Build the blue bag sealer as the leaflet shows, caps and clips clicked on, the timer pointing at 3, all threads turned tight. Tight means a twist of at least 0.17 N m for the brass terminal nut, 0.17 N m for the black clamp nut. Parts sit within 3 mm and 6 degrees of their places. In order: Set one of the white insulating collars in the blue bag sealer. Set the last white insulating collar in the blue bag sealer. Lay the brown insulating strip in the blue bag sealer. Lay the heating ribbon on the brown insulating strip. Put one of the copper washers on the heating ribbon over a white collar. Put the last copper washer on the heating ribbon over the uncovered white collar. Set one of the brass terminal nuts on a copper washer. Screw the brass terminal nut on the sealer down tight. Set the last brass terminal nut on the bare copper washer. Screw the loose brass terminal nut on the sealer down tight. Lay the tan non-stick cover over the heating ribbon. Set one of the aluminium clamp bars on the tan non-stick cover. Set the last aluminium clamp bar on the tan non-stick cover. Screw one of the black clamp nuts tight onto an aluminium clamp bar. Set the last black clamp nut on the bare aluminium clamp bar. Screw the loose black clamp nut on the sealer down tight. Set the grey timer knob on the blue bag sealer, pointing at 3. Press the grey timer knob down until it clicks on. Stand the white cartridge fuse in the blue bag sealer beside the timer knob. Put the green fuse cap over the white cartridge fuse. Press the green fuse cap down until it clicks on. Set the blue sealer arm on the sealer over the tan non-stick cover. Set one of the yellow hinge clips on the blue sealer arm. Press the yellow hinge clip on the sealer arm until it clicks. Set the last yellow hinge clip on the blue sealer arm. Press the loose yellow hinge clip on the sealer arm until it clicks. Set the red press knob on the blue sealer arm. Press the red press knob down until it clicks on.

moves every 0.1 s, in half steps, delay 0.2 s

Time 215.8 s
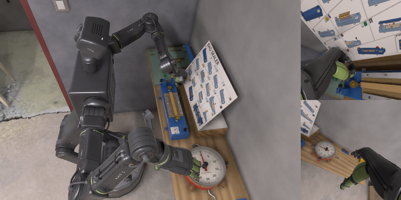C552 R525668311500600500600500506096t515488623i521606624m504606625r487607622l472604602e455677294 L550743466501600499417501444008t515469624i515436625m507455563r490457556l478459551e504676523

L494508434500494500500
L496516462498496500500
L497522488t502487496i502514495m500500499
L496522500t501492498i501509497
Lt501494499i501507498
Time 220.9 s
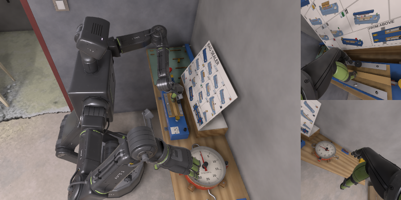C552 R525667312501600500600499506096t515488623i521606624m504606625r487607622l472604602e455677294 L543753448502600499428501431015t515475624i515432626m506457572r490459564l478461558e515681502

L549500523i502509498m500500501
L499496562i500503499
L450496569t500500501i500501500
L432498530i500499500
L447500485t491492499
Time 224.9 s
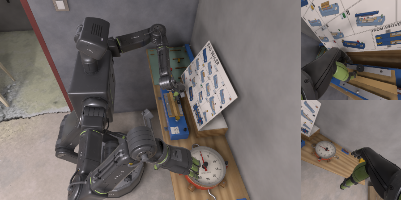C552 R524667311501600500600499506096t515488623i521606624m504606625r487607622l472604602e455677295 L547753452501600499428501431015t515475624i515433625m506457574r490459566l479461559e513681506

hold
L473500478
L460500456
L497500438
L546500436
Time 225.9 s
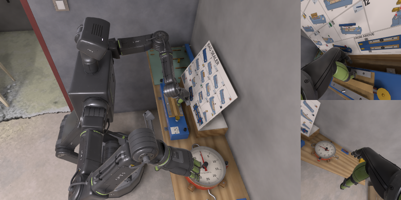C552 R525668310500600501600500506096t515488623i521606624m504606625r487607622l472604602e455677294 L554754442501600500428500431014t515474624i515432625m506457574r490459566l479461559e516683495

L445500485t491493499e505498482
L497500442
L548500435t500499500
L564500469
L549500521i502509499
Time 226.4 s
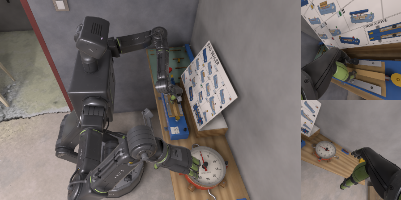C552 R525667312501600500600499506096t515488623i521606624m504606625r487607622l472604602e455677295 L544754445501600500428501430015t514474624i514429626m506457574r490459566l479461559e516682498

L500496564i500502500
L450496571e482488565
L432498528e493492524
L445500483t490493499e505496482
L495500442t495497499
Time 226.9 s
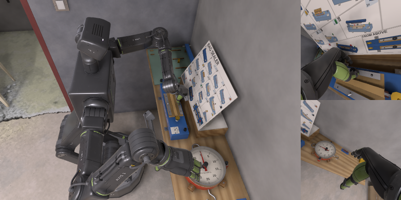C552 R525668311500600500600500506096t515488623i521606624m504606625r487607622l472604602e455677294 L547754449501600499428500431019t520479625i515432626m506457574r490459566l479461559e514681503

L546500434
L564500471498502500500
L549500521t501501500i502510498
L501498562i500502499
L450496569e482486565
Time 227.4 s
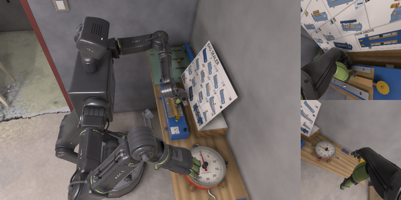C552 R525668311500600500600500506096t515488623i521606624m504606625r487607622l472604602e455677295 L551754440501600500428500431014t513473624i515431626m506457574r490459566l479461559e517683494

L432496530t497500500e493490524
L443500487t490495500e505496480
L495500442t496497500
L548500435t499499500
L568500470i501502500
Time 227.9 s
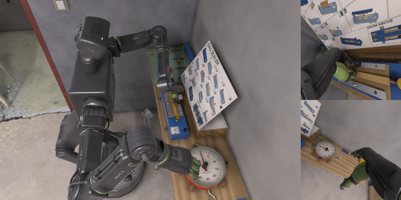C552 R525667312501600500600499506096t515488623i521606624m504606625r487607622l472604602e455677295 L543754446502600499428500431014t515474624i515433625m506457574r490459566l479461559e516682498

L555504515t502501500i502511499
L503500558i501504500m500500501
L454496570i500501500e482486565
L459496526
L481500483t489498500
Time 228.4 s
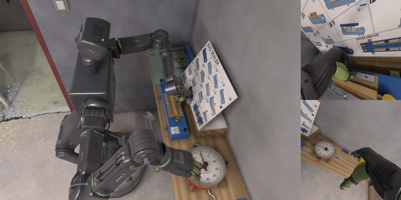C552 R526668310500600501600500505096t515488623i521606624m504606625r487607622l472604602e455677294 L553755445501600499428500431014t517474625i515433625m506457574r490459566l479461559e516683499

L495500476t487494499
L501500486t495497499
Lt498499500
L500498500
hold
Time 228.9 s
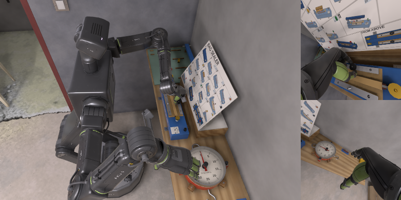C552 R525667311501600500600499506096t515488623i521606624m504606625r487607622l472604602e455677295 L548754445501600499428500431014t515474624i515433625m506457574r490459566l479461559e515683499

hold
hold
hold
L498496502
hold
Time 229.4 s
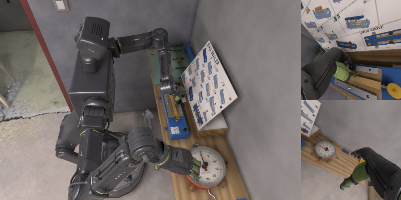C552 R525668311500600500600500506096t515488623i521606624m504606625r487607622l472604602e455677294 L548754445501600499428500431014t515474625i515433625m506457574r490459566l479461559e516682499

L498498502
hold
L498500504
hold
L498500504
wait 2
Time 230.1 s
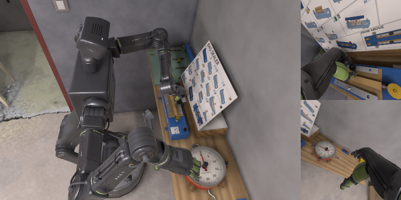C552 R525668311500600500600500506096t515488623i521606624m504606625r487607622l472604602e455677294 L548754445501600499428500431014t515474625i515433625m506457574r490459566l479461559e516682499

hold
Lt500495500i500505500
hold
Lt500495500i500505500
Lt501494498i501506498
Lt502479493i503520493m500500497r500500498l500500498
Lt504467485i506532484r500500497
Lt504463482i507536481m500500497l500500497
Lt504463482m500500497r500500497
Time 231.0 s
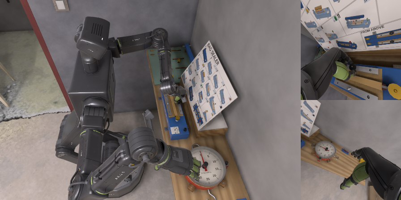C552 R525668311500600500600500506096t515488623i521606624m504606625r487607622l472604602e455677294 L548755445501600499428500431007t515470624i515437625m506457573r490459565l479461558e515683499

Lm500500497r500500497l501499498
Lm500500497l501499498
Lm500500497r500500497l501499498
L498498502500508500500
L498498504500524500500m500500497r499499497l500500498
L498498504500536500500
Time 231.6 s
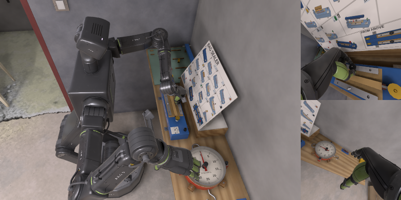C552 R525668311500600500600500506096t515488623i521606624m504606625r487607622l472604602e455677294 L548755445501600499428500431006t515469624i515437625m507456568r490459560l479460554e516683499

L498498504500540500500m500500497r500499498l500500498
L498498502498540500500e488488529
L500498502498540500500t498464483m500499498r500499499l500499499
L500498502500540500500
L498498502500538500500
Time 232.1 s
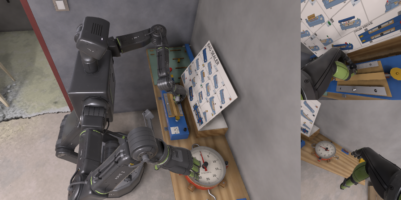C552 R525668311500600500600500506096t515488623i521606624m504606625r487607622l472604602e455677294 L548755445501600499410500456006t520468624i515437625m507456564r490458557l479460552e513681506

L498498502500538500500
L498498502500540500500
L498498502500540500500t495464483i507536481r500499499e484492529
L498498502500540500500
L500498502498538500500
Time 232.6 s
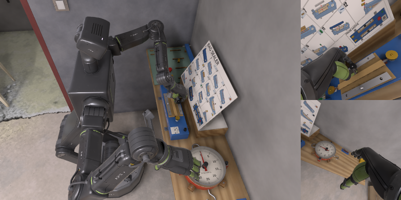C552 R525668311500600500600500506096t515488623i521606624m504606625r487607622l472604602e455677294 L548755446500600499400500494007t521468624i515437625m507455563r490458557l478459551e509679516

L500498502498538500500
L498498502500540500500t493464483
L500498502500540500500e485492523
L500498502500540500500
L500498504500540498500t491464482i507537480
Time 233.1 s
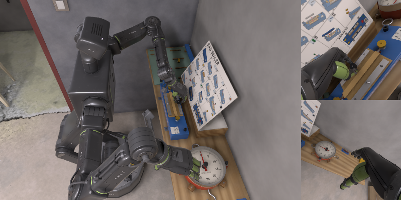C552 R525668311500600500600500506096t515488623i521606624m504606625r487607622l472604602e455677294 L548755446500600499404501526007t522468624i515437625m507455563r490457556l478459551e505679522

L500498502498532498500
L498498502498516500500
hold
Lt490465482
hold
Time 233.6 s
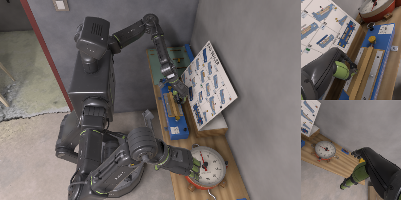C552 R525668311500600500600500506096t515488623i521606624m504606625r487607622l472604602e455677294 L549754446501600499415501552007t522468624i515437625m507455563r490457556l478459551e502678526

Lt495481494i504520493
Lt501500500i500501500
Lt500502500i500498500
L498500502t499504500i500496500
Lt496507500i500494500m500500502r500501502l500501502
Lt493507500i500494500m500500506r500503503l500501504
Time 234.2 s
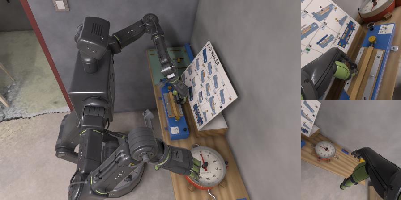C552 R525668311500600500600500506096t515488623i521606624m504606625r487607622l472604602e455677294 L549754446501600499415501552010t524471624i515435625m507455563r490457556l478459551e502678526

Lt494504500i500498500m500502507r500502506l500501503
Lt496501500m500501507r500501504l501501505
Lt498499500m499500505
Lm500500502r500500502l501501504
Lt499499500m500500502r500500502l500500502
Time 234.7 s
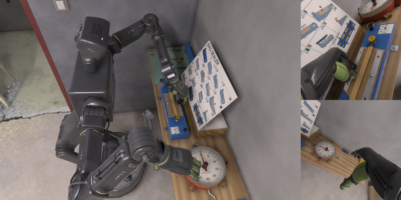C552 R525668311500600500600500506096t515488623i521606624m504606625r487607622l472604602e455677294 L549755446501600499415501553018t516477624i515430625m507457572r490459562l479460557e502678526

Lm500500502
Lr500500502l500500501
Lr500500502
hold
L498500502
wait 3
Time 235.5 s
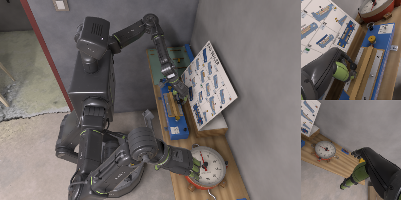C552 R525668311500600500600500506096t515488623i521606624m504606625r487607622l472604602e455677294 L549755446501600499415501553017t515476624i515430625m506457574r490460565l479461560e502678526

L498486502t500502500i500499500e498484498
L498470504
L493456510
L489448523
L479454551
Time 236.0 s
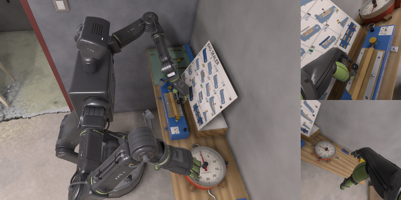C552 R525668311500600500600500506096t515488623i521606624m504606625r487607622l472604602e455677294 L548750446501600499415501553019t515478624i515429625m506457574r490460565l479461560e501674527

L468466576
L461472592e422490568
L461472596
L459474596e406522569
L459482596e402542565
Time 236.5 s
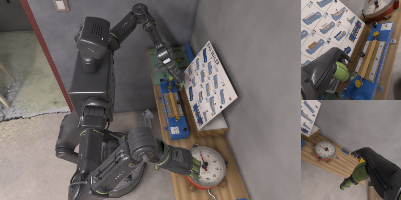C552 R525668311500600500600500506096t515488623i521606624m504606625r487607622l472604602e455677294 L541741464501600499415502553020t515478624i515429625m506457574r490460565l479461560e487670540

L459502596502500502500
L459522594
L463542588
L466558580
L470566568
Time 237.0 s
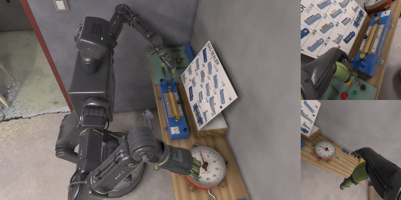C552 R525668311500600500600500506096t515488623i521606624m504606625r487607622l472604602e455677294 L531741490501600499415502553020t515478624i515429625m506457574r490460565l479461560e460681557

L477568553
L486566531500498500500
L493560514
L498546504e510510499
Re500500500 L500532500e510510499
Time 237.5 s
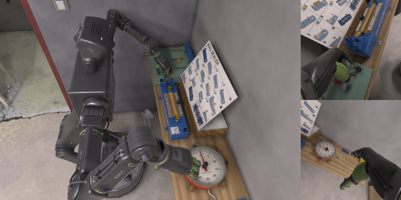C552 R525667311501600500600499506096t515488623i521606624m504606625r487607622l472604602e455677294 L525761504501600499414501552020t515478624i515429625m506457574r490460565l479461560e445692560

L498518500e508506500
L498504500e506498500
Le502500500
hold
hold
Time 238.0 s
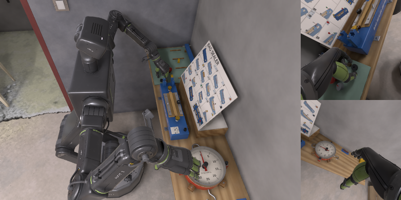C552 R525667311501600500600499506096t515488623i521606624m504606625r487607622l472604602e455677294 L525766504501600499414501552020t515478624i515429625m506457574r490460565l479461560e447693560

hold
L500498500
L502498500
hold
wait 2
L500510500
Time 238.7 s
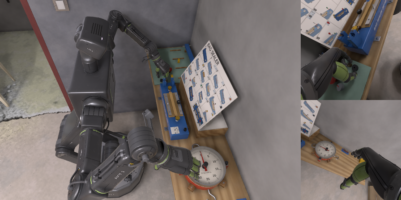C552 R525668311500600500600500506096t515488623i521606624m504606625r487607622l472604602e455677294 L525766504501600499414501552020t515478624i515429625m506457574r490460565l479461560e447693560

L500520500500502500500
L500520500
L500516500500500500500
hold
hold
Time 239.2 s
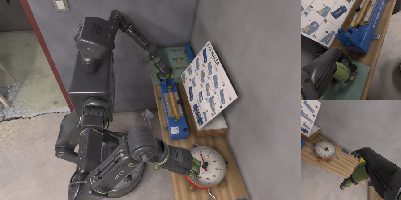C552 R525668311500600500600500506096t515488623i521606624m504606625r487607622l472604602e455677294 L526769503501600499415501552020t515478624i515429625m506457574r490460565l479461560e449693560

hold
Lt500495500i500505500
hold
Lt500495500
Lt500496500i500505500
Lt500496500i500505500
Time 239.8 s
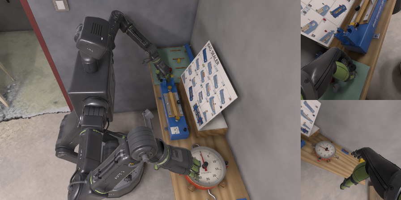C552 R525668311500600500600500506096t515488623i521606624m504606625r487607622l472604602e455677294 L526770503501600499415501552014t515474624i516433625m506457574r490460565l479461560e449693560

Lt500496500i500505500
Lt500496499i500504499
L498500502t501490497i501510497m500500497r500500498l500500498
Lt502484495i503516494r500500497l501500497
Lt502483495m500500497
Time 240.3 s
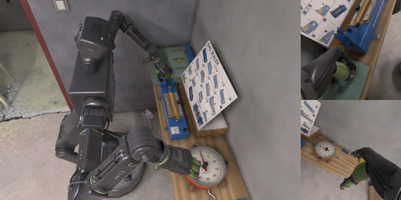C552 R525668311500600500600500506096t515488623i521606624m504606625r487607622l472604602e455677294 L526770503501600499415501552010t515472625i515436626m506457574r490460565l479461560e449693560

Lt502482495i503517495m500500497r500500497l501499497
Lm500500497r500500497
Li501516495m500500497l500500498
Lm500500497r500500497l500500498
hold
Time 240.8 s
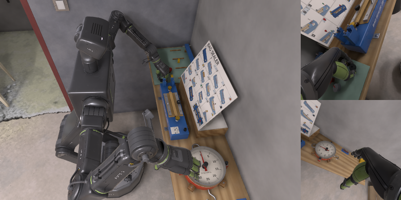C552 R525668311500600500600500506096t515488623i521606624m504606625r487607622l472604602e455677294 L526770504501600499415501552008t515470624i517437626m506456569r491460561l479460555e449694560

Lm500500497r499499497l500499498
L500498500
L500490500m500500497l500499498
L500476500
L498454500m500499498r500499499
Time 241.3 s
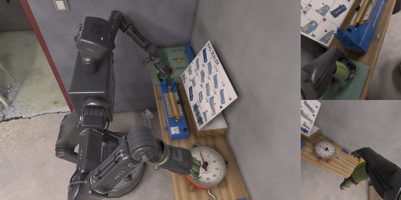C552 R525668311500600500600500506096t515488623i521606624m504606625r487607622l472604602e455677294 L526770504501600499415501552008t515470624i515437626m507456565r490459557l478459553e449693560

L498434498500498500500
L501422488500492500500
L503418476500484500500r500498499l500499499
L506428462500474500500
L507442450500468502500
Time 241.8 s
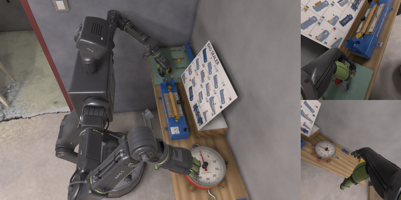C552 R525667311500600500600499506096t515488623i521606624m504606625r487607622l472604602e455677294 L526754502501600499413501549009t515470624i515437626m507455563r490458556l478459551e445693560

L507452446500464502500
L507460444500464500500
L507466444500464500500
L505474442498464500500
L505482440498464500500
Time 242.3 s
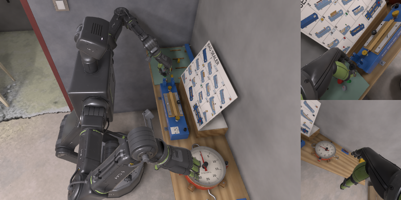C552 R525668311500600500600500506096t515488623i521606624m504606625r487607622l472604602e455677294 L527740488500600499402501520009t515470624i515437626m507455563r490456556l478458551e458687558

L507490438500464500500
L508500436500464500500e604466432
L508506434500464500500e603472420
L506510434500462500500e597480411
L504514434498464500500
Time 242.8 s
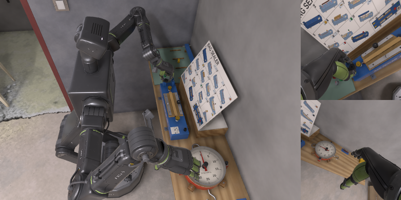C552 R525668311500600500600500506096t515488623i521606624m504606625r487607622l472604602e455677294 L529738471501600499401500486009t515470624i515437626m507455563r490456556l478458551e484678544

L506516434498464500500
L506516436500464500500
L504514436500464500500
L503514440498466500500e543506406
L503514452498474500500e528496423
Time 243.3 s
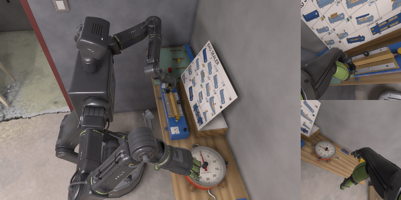C552 R525668311500600500600500506096t515488623i521606624m504606625r487607622l472604602e455677294 L531742452500600499412500453009t515470624i515437626m507455563r490456556l478458551e507677519

L502516466500482500500e517488441
L499520484500490500500e510496462
L498524498e505506482
L498516504498500500500e502508496
hold
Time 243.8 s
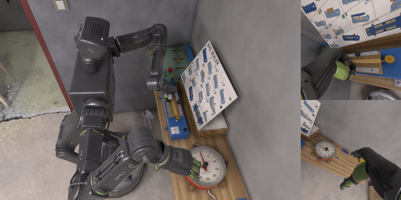C552 R525668311500600500600500506096t515488623i521606624m504606625r487607622l472604602e455677294 L532748442500600499422499437009t515470624i515437626m507455563r490456556l478458551e514676500

hold
hold
L498502502
L498506504
L498506504
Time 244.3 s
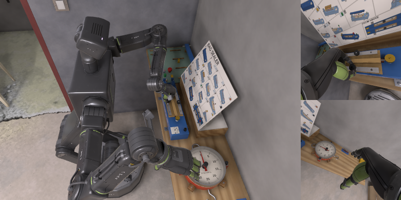C552 R525668311500600500600500506096t515488623i521606624m504606625r487607622l472604602e455677294 L532749442500600498422499438009t515470624i515437626m507455563r490456556l478458551e514677500

hold
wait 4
L496498502
hold
hold
hold
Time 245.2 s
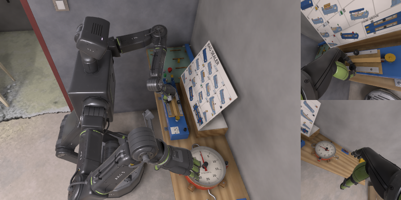C552 R525668311500600500600500506096t515488623i521606624m504606625r487607622l472604602e455677294 L532750442500600498422499438009t515470624i515437626m507455563r490456556l478458551e515678500

L498500504
L500504504
L500510502
L498512502
L498510502
L498508502
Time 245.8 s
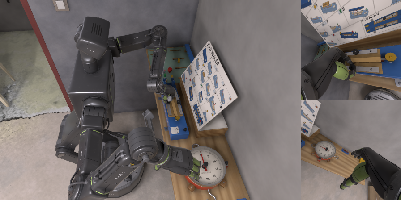C552 R525668311500600500600500506096t515488623i521606624m504606625r487607622l472604602e455677294 L532752443500600498422499438009t515470624i515437626m507455563r490456556l478458551e515680500

L498504502
hold
hold
Lt501491498i501508498
Lt499500500i500501500
Lt500502500i500498500
Lt500504500i500496500
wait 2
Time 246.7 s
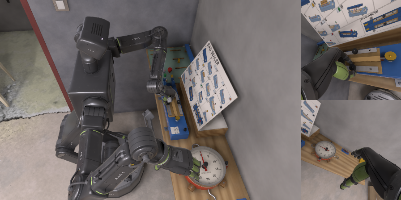C552 R525668311500600500600500506096t515488623i521606624m504606625r487607622l472604602e455677294 L532754443500600498422499438011t514472625i515436626m507455563r490456556l478458551e515680500

Lt501500500i500499500m500501505r500501502l500501501
Lm500500506r500502506l501502505
Lm500500506r500502504l500502504
Lm500500504r500502506l501502506
Lm500499503r500501505
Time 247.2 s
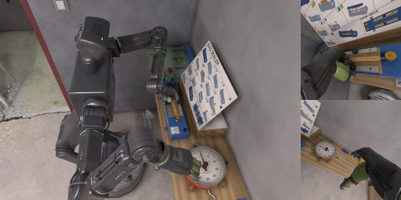C552 R525668311500600500600500506096t515488623i521606624m504606625r487607622l472604602e455677294 L532754443500600498422499438015t515474625i515433626m507456567r490458558l478459552e515680500

Lm500500502r500501505l501501504
Lm500500502r500500502
L482498505500494500500r500500501
L456496508502486498500m499500502r500500501
L470496490502484498500
